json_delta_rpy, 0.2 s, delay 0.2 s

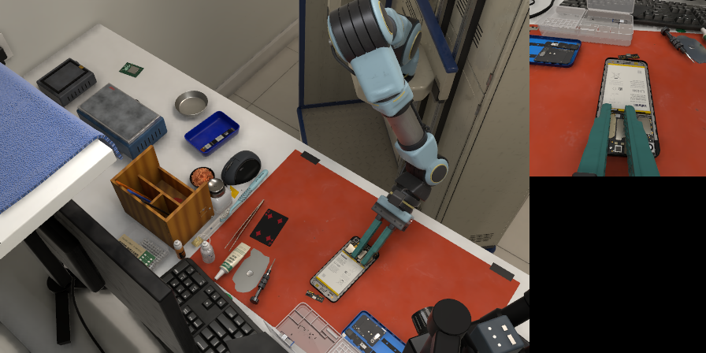R 655 -291 780, 53 -65 -55, -77 -63 0, 15. Camera 1209 -512 1892, -58 2 -81, 10 99 -5

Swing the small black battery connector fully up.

{"arm": {"position": {"x": 0.4, "y": 0.2, "z": -0.1}, "rotation": {"roll": -0.2, "pitch": -0.1, "yaw": 0.0}, "grip": 0.11}}
